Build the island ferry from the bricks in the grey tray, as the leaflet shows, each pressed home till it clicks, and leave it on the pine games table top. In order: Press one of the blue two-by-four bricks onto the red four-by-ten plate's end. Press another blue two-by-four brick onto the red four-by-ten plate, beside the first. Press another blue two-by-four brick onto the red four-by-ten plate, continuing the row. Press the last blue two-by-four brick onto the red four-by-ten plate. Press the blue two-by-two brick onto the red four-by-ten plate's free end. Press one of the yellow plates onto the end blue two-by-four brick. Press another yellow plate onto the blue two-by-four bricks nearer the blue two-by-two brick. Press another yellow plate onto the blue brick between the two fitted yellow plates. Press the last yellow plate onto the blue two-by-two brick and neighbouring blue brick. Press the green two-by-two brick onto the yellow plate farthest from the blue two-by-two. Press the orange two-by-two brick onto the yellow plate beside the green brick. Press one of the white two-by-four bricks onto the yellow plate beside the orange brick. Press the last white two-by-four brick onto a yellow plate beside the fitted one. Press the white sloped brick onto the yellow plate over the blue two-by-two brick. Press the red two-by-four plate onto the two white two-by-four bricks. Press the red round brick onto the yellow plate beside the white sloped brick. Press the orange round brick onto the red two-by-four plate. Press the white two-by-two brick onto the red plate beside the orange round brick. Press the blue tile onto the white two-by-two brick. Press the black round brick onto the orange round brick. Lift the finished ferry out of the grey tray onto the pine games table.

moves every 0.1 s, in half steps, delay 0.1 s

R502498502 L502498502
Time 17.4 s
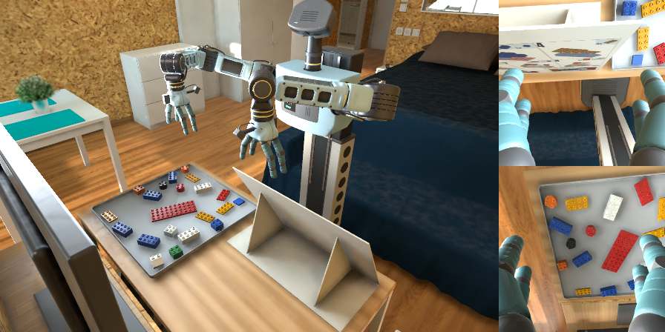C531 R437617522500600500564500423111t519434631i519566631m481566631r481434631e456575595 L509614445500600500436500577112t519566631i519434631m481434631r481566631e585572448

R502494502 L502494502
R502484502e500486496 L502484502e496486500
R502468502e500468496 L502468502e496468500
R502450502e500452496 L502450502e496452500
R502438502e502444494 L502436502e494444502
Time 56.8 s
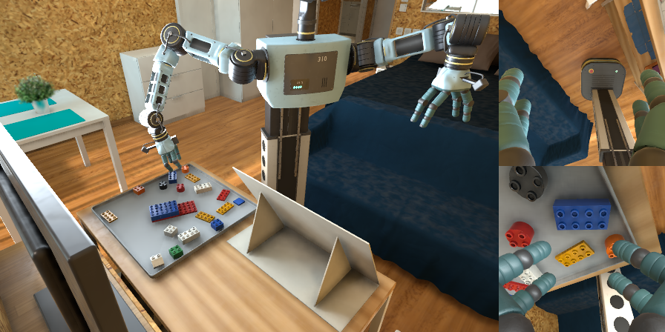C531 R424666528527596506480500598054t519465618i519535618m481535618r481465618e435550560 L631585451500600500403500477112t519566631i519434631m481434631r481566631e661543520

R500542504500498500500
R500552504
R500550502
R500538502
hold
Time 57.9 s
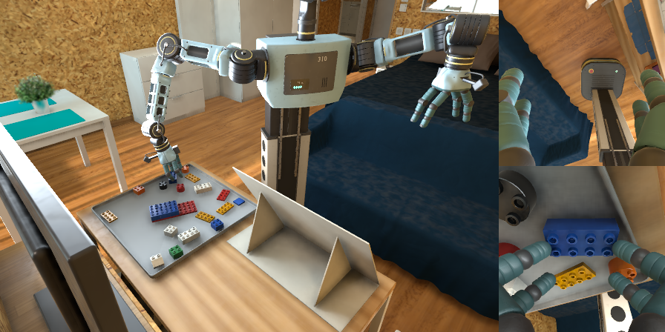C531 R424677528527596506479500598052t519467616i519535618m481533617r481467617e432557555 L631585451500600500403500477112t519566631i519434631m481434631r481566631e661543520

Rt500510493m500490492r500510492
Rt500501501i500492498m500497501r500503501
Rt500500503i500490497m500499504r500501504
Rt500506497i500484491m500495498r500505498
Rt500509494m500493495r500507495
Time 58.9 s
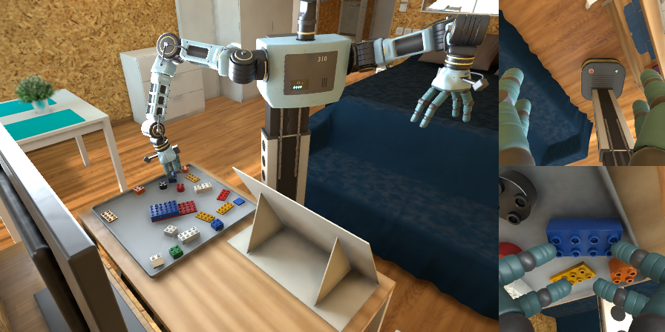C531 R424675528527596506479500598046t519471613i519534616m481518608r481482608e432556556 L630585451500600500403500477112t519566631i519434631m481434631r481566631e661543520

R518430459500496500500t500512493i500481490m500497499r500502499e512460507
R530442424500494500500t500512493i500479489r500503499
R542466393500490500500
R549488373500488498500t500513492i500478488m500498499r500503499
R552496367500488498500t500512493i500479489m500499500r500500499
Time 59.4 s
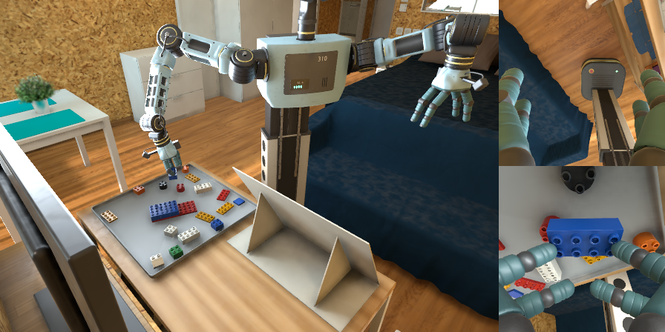C531 R432665508526596508473499596046t519471613i519534617m481515606r481486607e432551550 L631585451500600500403500477112t519566631i519434631m481434631r481566631e661543520

R550500367498490498500t500509495i500485492m500504502r500495502e476536425
R551500373498490500500t500508495i500486493m500506503r500493503e480544429
R546502387498490500500t500509495i500484492m500504502r500496502e486540429
R539506406498492500500t500508495i500486493m500503501r500497501e490538434
R526510434498494500500t500509494i500484492m500500499r500501499
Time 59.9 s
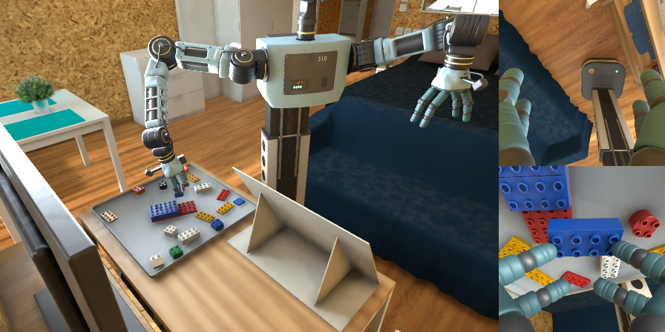C531 R441666485526596510466499594046t519471613i519534617m481519609r481481609e428559534 L631585451500600500403500477112t519566631i519434631m481434631r481566631e661543520

R518512457t500510494i500483491m500498499r500502499
R509508479t500511493i500481490m500496498r500504498
Rt500512493i500479489m500495498r500505498
Rt500513492i500477488m500495498r500505498
Rt500510494i500482491m500501501r500499501
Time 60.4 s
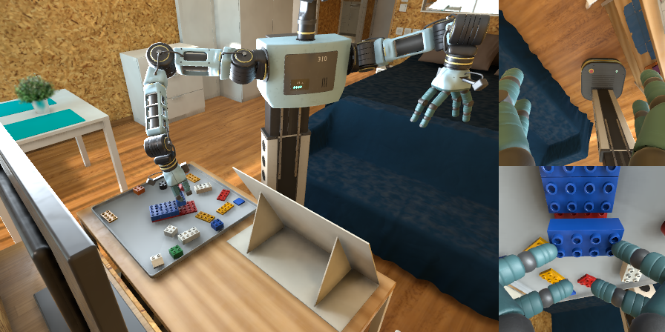C531 R443667479526596510465500594046t519472613i519534617m481515607r481485607e427562529 L631585451500600500403500477112t519566631i519434631m481434631r481566631e661543520

Rt500508495i500486493m500506503r500494503
R502500502
R506506500502498502500
R508514498502498504500m500501500r500499500
R508522498502498506500i500485493m500499499r500501499
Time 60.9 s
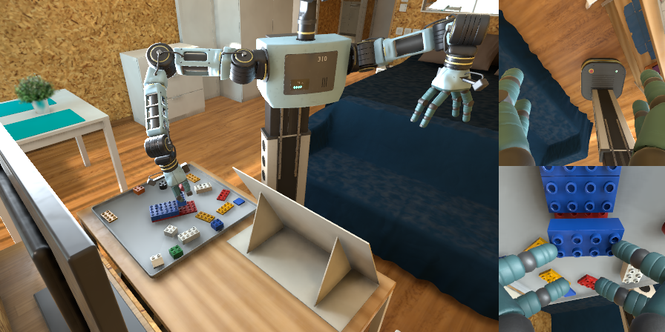C531 R443669479525596511465499593046t519472612i519534617m481520609r481480609e427562528 L631585451500600500403500477112t519566631i519434631m481434631r481566631e661543520

R502526498502498504500t500509494i500483491m500497498r500503498
R500524500t500510494i500481491m500496498r500504498
R498520502t500511493i500479490m500496498r500504498
R500512502t500510494i500481491m500499500r500501500
Rt500507495i500486493m500504502r500496502
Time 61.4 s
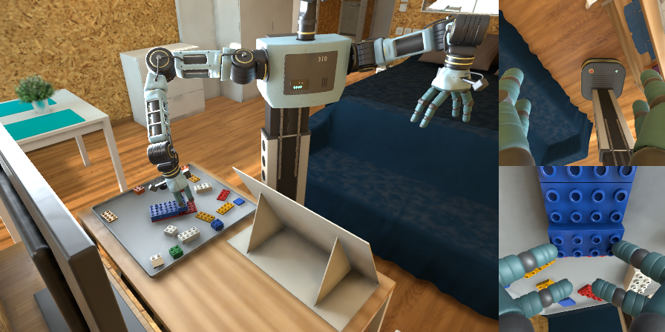C531 R443674478524596512464497593046t519472612i519535617m481516607r481484607e427565524 L631585451500600500403500477112t519566631i519434631m481434631r481566631e661543520

hold
hold
R502500502m500501500
hold
R502500502
R502500502
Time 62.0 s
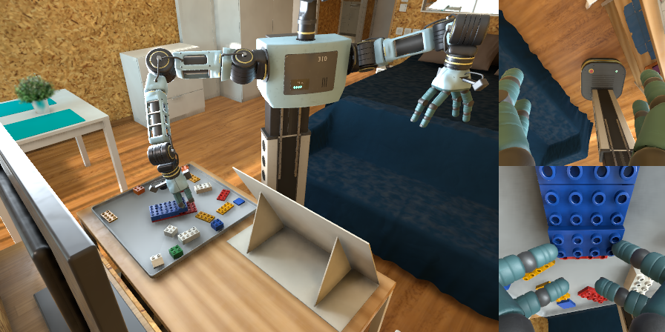C531 R443674478524596512464497593046t519472612i519535617m481520609r481480609e427565524 L631585451500600500403500477112t519566631i519434631m481434631r481566631e661543520

R502504502t500508495i500484492m500499500r500502499
R502506502t500510494i500482491m500497499r500504498
R502512502i500480490m500496498r500505498
R502520502i500482491m500498499r500502499
R502526504500500500500i500480490m500498499r500502499
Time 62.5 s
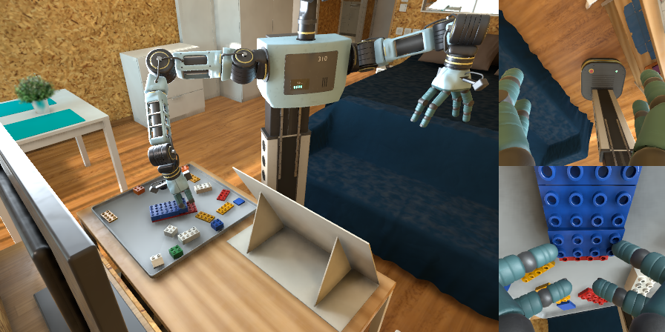C531 R444675478523597512464497593046t519472612i519535617m481517608r481483607e427565523 L631585452500600500403500477112t519566631i519434631m481434631r481566631e661543520

R502528504t500511493i500478489m500497499r500502499
R502528504t500511494i500476486m500496498r500503498
Rt500512494i500475485r500503498
Rr500502499
hold
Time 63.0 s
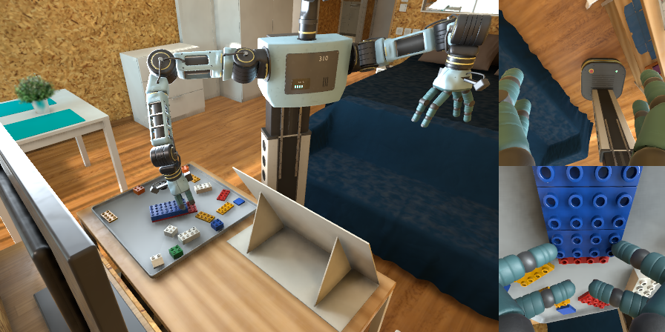C531 R443676478521597512464496593046t519471613i519534617m481513606r481486606e428566522 L632585452500600500403500477112t519566631i519434631m481434631r481566631e661543520

hold
R502514502t500507497i500487494
R500506502t500501500i500501500
R500500502t500497502i500504502m500502500r500497500
R500498502t500493505i500506506m500505500r500495500
R502496502t500488512i500513515m500514507r500486507
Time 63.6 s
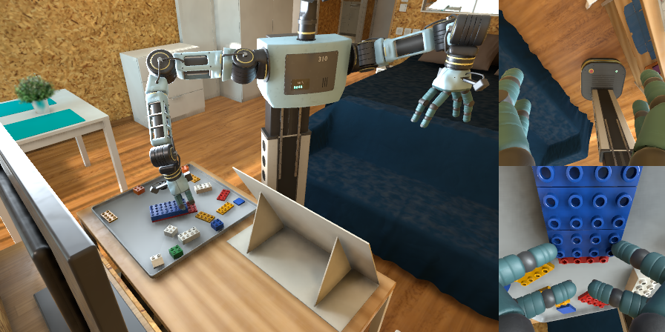C531 R443675478522597512464496593048t519470614i519535617m481514606r481486606e428566523 L631585451500600500403500477112t519566631i519434631m481434631r481566631e661543520

R502494504t500485517i500515515m500525520r500476520
R502492506t500496511i500515513r500479519
R502492504t500499501i500514506
R500480500t500502497i500504502m500507505r500493505
R500472500i500496499
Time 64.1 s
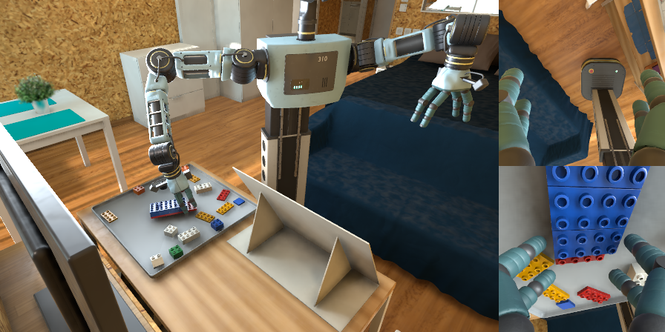C531 R443673478523597513464497593078t519459628i519553633m481539625r481461625e427564524 L630585451500600500403500477112t519566631i519434631m481434631r481566631e661543520

R502476502i500490497r500498501
Ri500490493
Ri500493494
hold
hold
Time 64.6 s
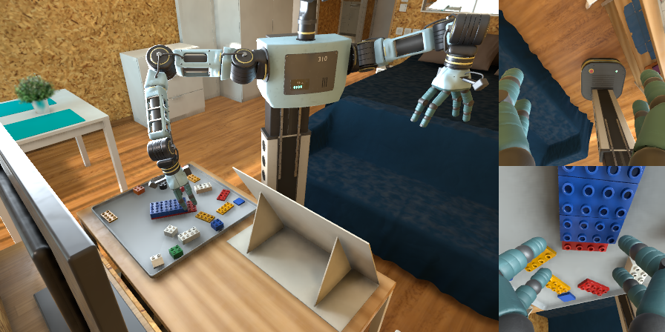C531 R444670478523597512464497593067t519458627i519542627m481541627r481459627e427563526 L631585451500600500403500477112t519566631i519434631m481434631r481566631e661543520

hold
hold
R504486502t500510489i500486485m500486485r500514485
R508476500500498500500t500514485
R520470491500494500500t500512487i500489487m500489487r500511487
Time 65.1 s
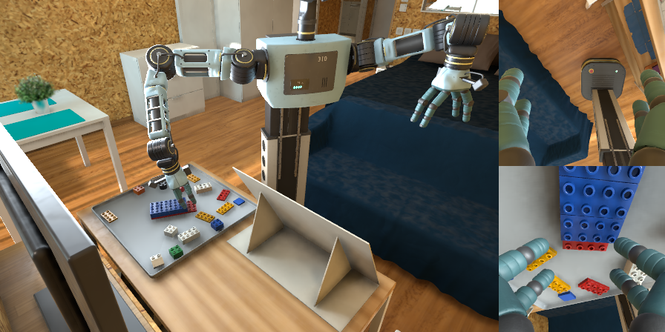C531 R444667478523597512463497593043t519470615i519529615m481529615r481471615e427562527 L631585451500600500403500477112t519566631i519434631m481434631r481566631e661543520

R533472482500490500500t500508492i500492492m500493492r500507492
R545482473500488500500t500501500i500498499m500499499r500502499
R550490471500486498500t500504498i500493497m500493497r500507497
R552498469498486498500t500502498i500498498m500498498r500502498
R552498469498484498500t500501498i500499498m500499498
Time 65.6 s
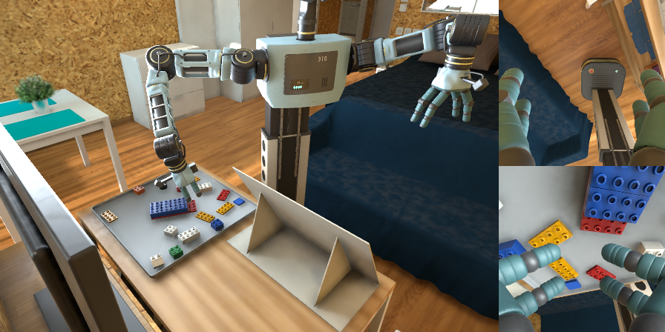C531 R453665472523596514455498589030t519476610i519522610m481523610r481477610e428564523 L631585451500600500403500477112t519566631i519434631m481434631r481566631e661543520

R552498469498484498500t500500499i500499499m500499499r500501499
R552498469500484498500t500501500i500501500m500500499r500500499
R552498467500486498500
R552500467498486498500t500501500
R552500467498486498500
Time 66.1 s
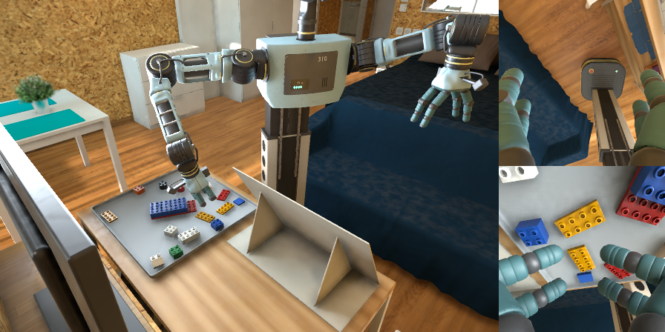C531 R464665465522596516445498584030t519477610i519523609m481523609r481477609e429569516 L631585451500600500403500477112t519566631i519434631m481434631r481566631e661543520

R552500469498486500500r500500501
R552502469498486500500
R550506471498486498500
R541512476498488498500
R529512484500492498500
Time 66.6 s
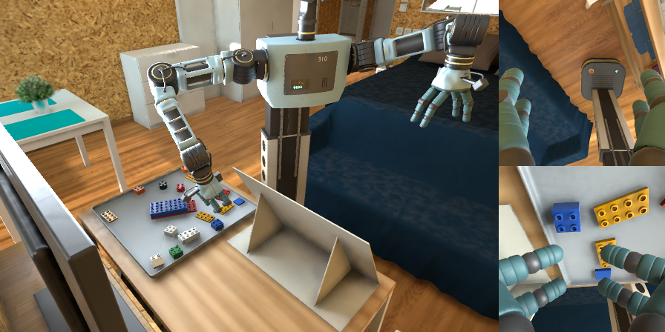C531 R475666457521596518436500577030t519477610i519523609m481523609r481477609e432574507 L631585451500600500403500477112t519566631i519434631m481434631r481566631e661543520

R518508491
R508504498500498500500
hold
hold
hold
R500510502
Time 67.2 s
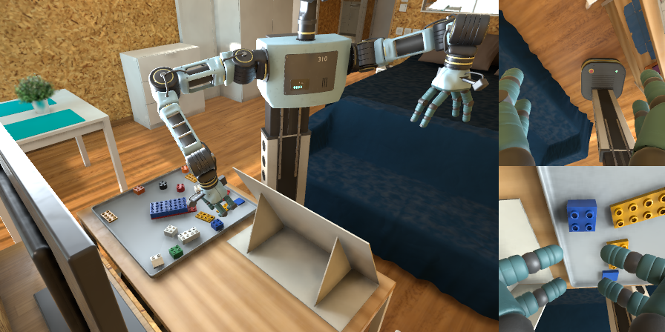C531 R476667457521596518435500576030t519477610i519523609m481523609r481477609e433576505 L631585451500600500403500477112t519566631i519434631m481434631r481566631e661543520

R498524504498498500500
R498542504
R498552504
R500550502
R500538502
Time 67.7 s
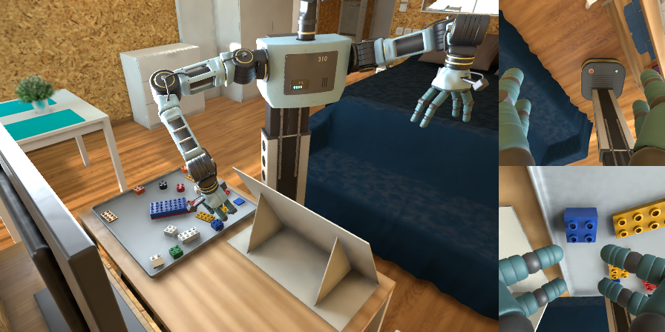C531 R476676457521596518435500576030t519477610i519523609m481523609r481477609e435579502 L631585451500600500403500477112t519566631i519434631m481434631r481566631e661543520

hold
hold
R502500502
hold
hold
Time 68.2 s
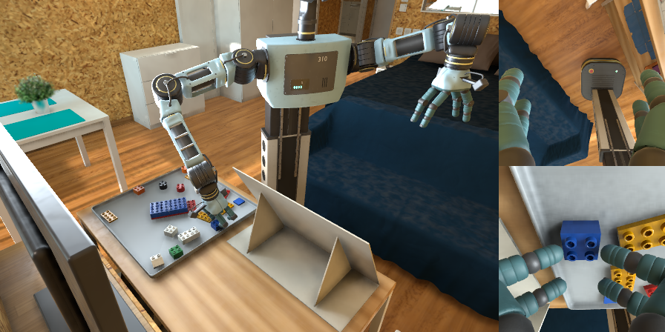C531 R476678457521596518435500576030t519477610i519523609m481523609r481477609e435580502 L631585451500600500403500477112t519566631i519434631m481434631r481566631e661543520

hold
Rt500505500i500495500m500495501r500505500
hold
Rt500505500i500495500r500505500
Rt500501500i500499500m500495500r500505500
Ri500501500m500495500r500505500
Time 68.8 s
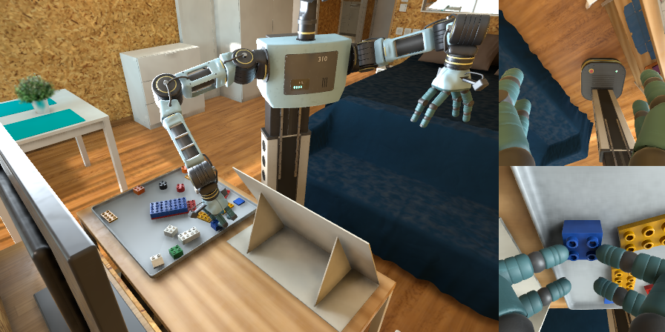C531 R476678457521596518435500576021t519482610i519519609m481518609r481483609e435580502 L631585451500600500403500477112t519566631i519434631m481434631r481566631e661543520

Rm500495500r500505500
Rm500495500r500505500
Rm500495500r500505500
Rm500495500r500505500
Rm500495500r500505500
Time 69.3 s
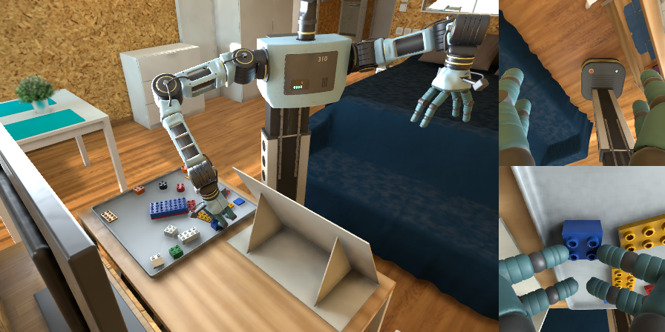C531 R476678457521596518434500576022t519482609i519520609m481510609r481491609e435580502 L631585451500600500403500477112t519566631i519434631m481434631r481566631e661543520

Rm500495500r500505500
Rt500501499i500499499m500499499r500501499
Rt500504498i500495498m500497497r500503497
Rt500505497i500493496m500495495r500505495
R500498502m500495496r500505496
R500486502i500494497
R498472504
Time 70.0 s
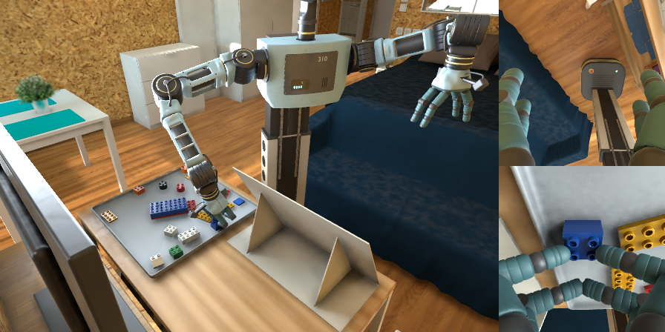C531 R476678457521596518434500576020t519483608i519519608m481506608r481494608e435580502 L631585451500600500403500477112t519566631i519434631m481434631r481566631e661543520

R489448515500504500500i500493497
R472432530500512500500
R447442555500522500500t500505498i500492496m500495497r500505497
R426466576500530500500t500506497i500491495m500494496r500506496
R413486591500536500500t500507496i500489493m500493494r500507494e475442592
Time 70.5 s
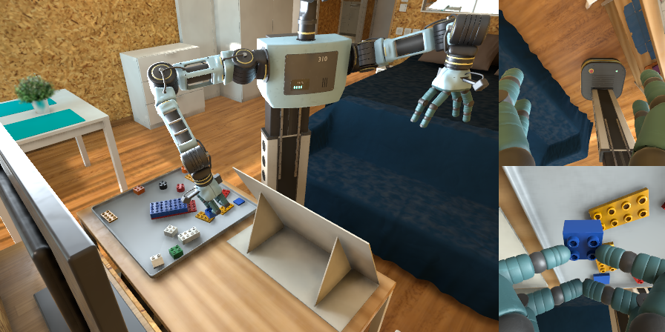C531 R468667464522596515443501582020t519483609i519519609m481506607r481495608e429570513 L631585451500600500403500477112t519566631i519434631m481434631r481566631e661543520

R411496591502536500500i500488492m500492493r500508493e483450589
R423502581502532500500t500508495i500487492m500491493r500509493
R438508566502526500500i500487491
R457512547500518500500
R472512530500512500500
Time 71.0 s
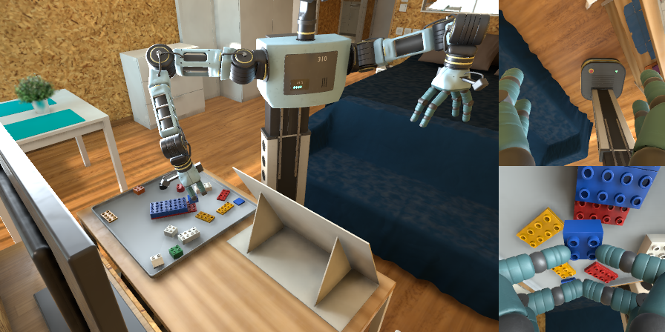C531 R453668480525596510463501593020t519483609i519519609m481506607r481495607e427561528 L631585452500600500403500477112t519566631i519434631m481434631r481566631e661543520

R485508515
hold
R500500504
hold
hold
R504502502500508500500
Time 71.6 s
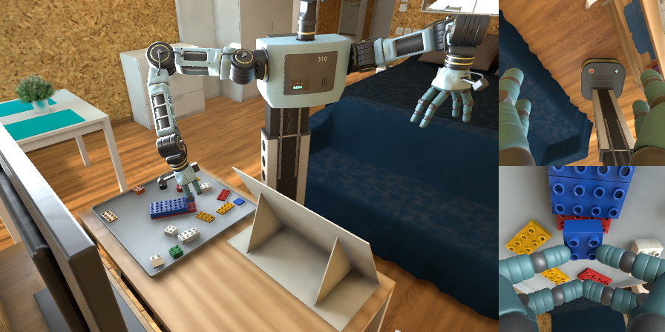C531 R451669482526596509465501594020t519483609i519519609m481506607r481495607e427561529 L631585451500600500403500477112t519566631i519434631m481434631r481566631e661543520

R506508504500514502500
R506516504500516502500
R504524504500512502500
R502526502
R500522502500504500500
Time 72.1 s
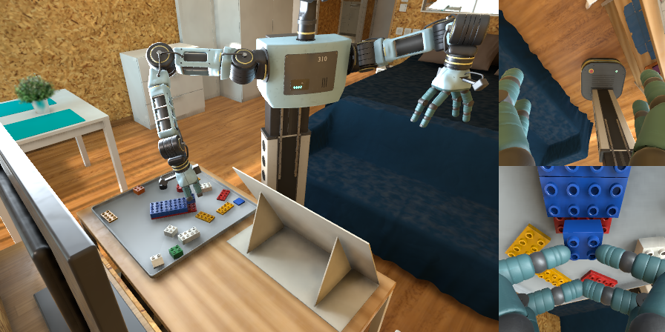C531 R452673482525596507474500596020t519483609i519519609m481506607r481495607e427562527 L631585451500600500403500477112t519566631i519434631m481434631r481566631e661543520

R500514502
hold
hold
hold
R502500502500498500500
hold
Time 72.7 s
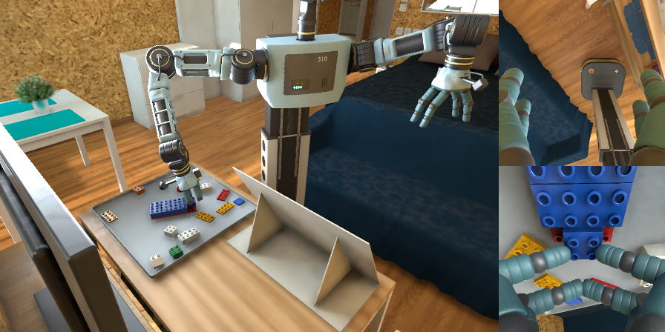C531 R451675482526596507474500597020t519483609i519519609m481506607r481495607e427563526 L631585451500600500403500477112t519566631i519434631m481434631r481566631e661543520

R500504502
R500506502
R502510502
R502514502
R502518502
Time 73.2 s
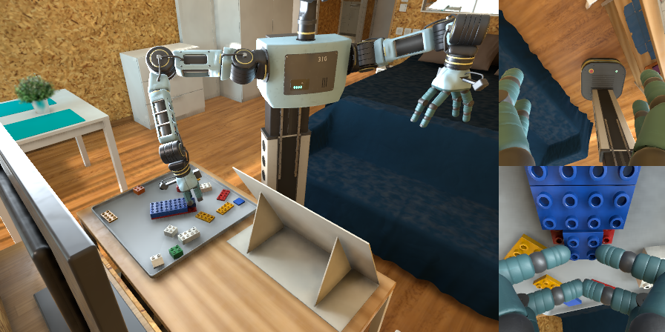C531 R452676482525596507474500596020t519483609i519519609m481506607r481495607e427564525 L631585452500600500403500477112t519566631i519434631m481434631r481566631e661543520

R502520502
R502516504
hold
R502514504
hold
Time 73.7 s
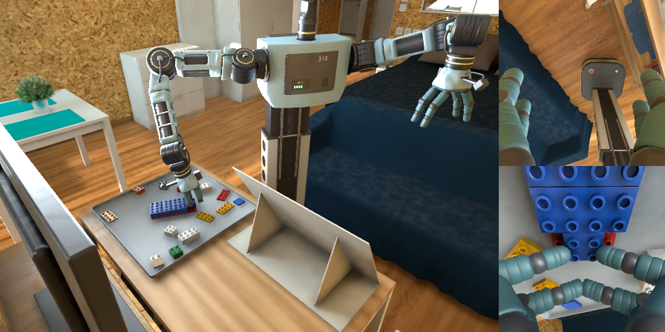C531 R452677482524597507474500596020t519483607i519520607m481506607r481495607e427564524 L631585452500600500403500477112t519566631i519434631m481434631r481566631e661543520

hold
R500506504t500504498i500493497m500495497r500505497
R500502504t500500501i500500501m500499500r500499500
R500498502t500498500i500502500m500502500r500498500
R500494502t500495500i500504501m500504499r500496499
R500492502t500492501i500506503m500513500r500488500
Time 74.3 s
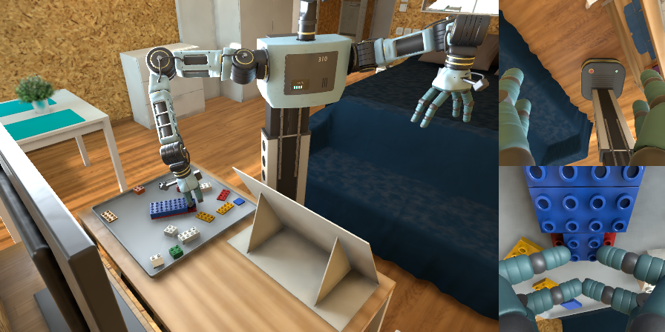C531 R452677482525597507474500596022t519482607i519520607m481507608r481493608e427564525 L631585451500600500403500477112t519566631i519434631m481434631r481566631e661543520

R502488504t500495501m500514501r500486501
R502478504t500499501i500502501m500512501r500488501
R506466498500504500500i500498500m500507501r500493501
R517456481500524500500
R532454460500550500500t500500501
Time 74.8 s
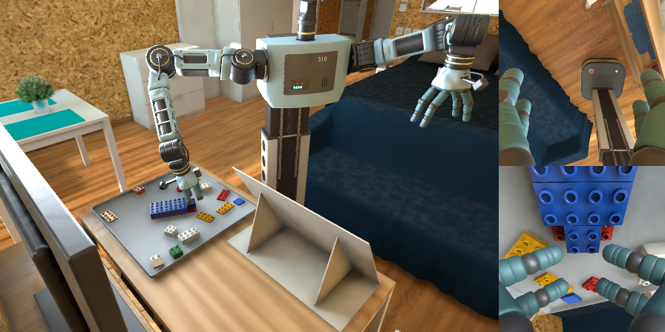C531 R452672481526596506477500597030t519477608i519524609m481522609r481478609e427562527 L631585451500600500403500477112t519566631i519434631m481434631r481566631e661543520

R547466439500574498500
R554484429500588498500
R554500429498586498500
R544508437498576498500
R533510456498556498500
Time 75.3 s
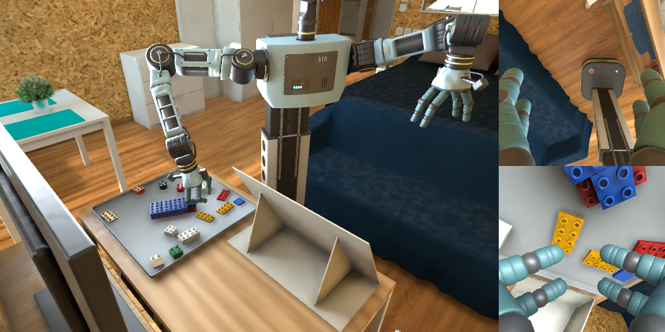C531 R461668468526596492530500595029t519477609i519523609m481523609r481478609e428563523 L631585451500600500403500477112t519566631i519434631m481434631r481566631e661543520

R522510473498538498500
R511506487498520500500
hold
R502500500
hold
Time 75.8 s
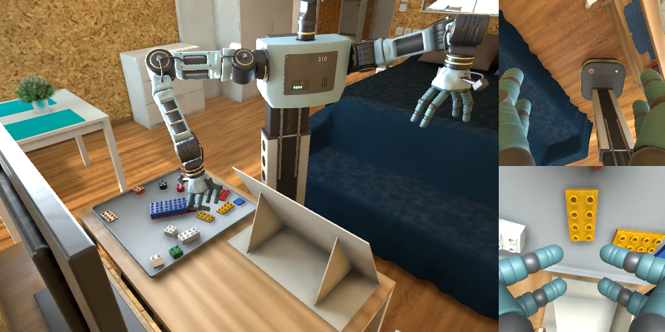C531 R465670462524596486550500586029t519477609i519523609m481523609r481478609e428565521 L631585451500600500403500477112t519566631i519434631m481434631r481566631e661543520

hold
R500512504
R500526504
R500544504
R500554504
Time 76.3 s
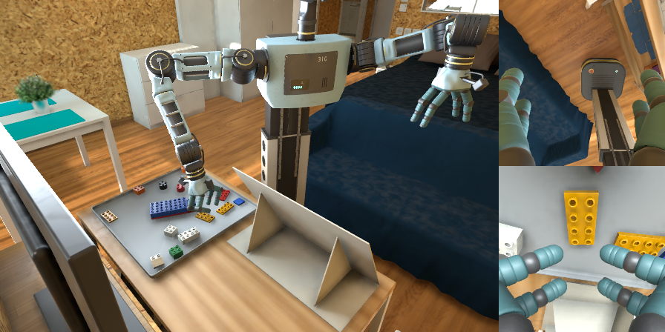C531 R465674462524596486550500586029t519477609i519523609m481523609r481478609e428567519 L631585451500600500403500477112t519566631i519434631m481434631r481566631e661543520

R500550504
R500538502
R500520502
hold
hold
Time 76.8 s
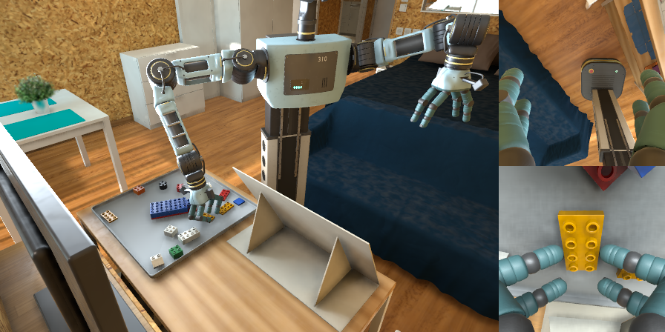C531 R465682463524596486550500586029t519477609i519523609m481523609r481478609e429571515 L631585451500600500403500477112t519566631i519434631m481434631r481566631e661543520

hold
Rt500505500i500495500m500495500r500505500
hold
Rt500505500i500495500m500495500r500505500
Rt500500499i500500499m500495500r500505500
Rm500495500r500505500
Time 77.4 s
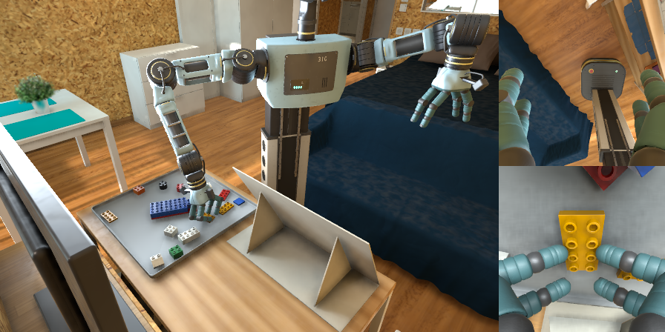C531 R465682463524596486550500586021t519482609i519519610m481518609r481482609e429571515 L631585451500600500403500477112t519566631i519434631m481434631r481566631e661543520

Rt500499500i500501500m500495501r500505501
Rm500495500r500505500
Rm500495500r500505500
Rm500495500r500505500
Rm500495500r500505500
